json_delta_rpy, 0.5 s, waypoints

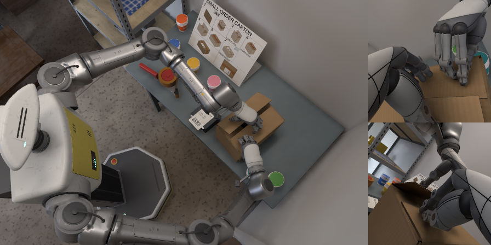R 709 -77 215, 8 65 -76, 9 75 65, 0, tips 19 51 132, 27 58 137, 6 53 135, -11 52 131. L 740 -19 234, 2 -9 -100, -76 64 -7, 97, tips 8 18 130, 25 -96 136, 6 -95 136, -11 -94 131. Base. Camera 459 -309 1374, 2 32 -95, 96 -27 -7

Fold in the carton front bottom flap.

{"right": {"position": {"x": -0.9, "y": 0.2, "z": -9.8}, "rotation": {"roll": -0.5, "pitch": 0.3, "yaw": 0.0}, "grip": 0.01, "thumb": {"thumb_x": -1.0, "thumb_y": -1.8, "thumb_z": 0.8}, "index": {"index_x": -3.2, "index_y": -11.1, "index_z": -3.2}, "middle": {"middle_x": -0.1, "middle_y": -1.9, "middle_z": -0.3}, "ring": {"ring_x": 0.0, "ring_y": -0.1, "ring_z": 0.0}}, "left": {"position": {"x": 0.9, "y": -0.2, "z": -22.5}, "rotation": {"roll": 3.1, "pitch": 0.3, "yaw": 0.5}, "grip": 0.35, "thumb": {"thumb_x": 2.7, "thumb_y": -49.2, "thumb_z": 4.7}, "index": {"index_x": -1.1, "index_y": 20.1, "index_z": -1.4}, "middle": {"middle_x": 0.4, "middle_y": 9.0, "middle_z": -1.1}, "ring": {"ring_x": 0.0, "ring_y": -1.6, "ring_z": 0.0}}, "base": {"forward": -0.1, "left": -0.1, "turn_left": 0.0}}
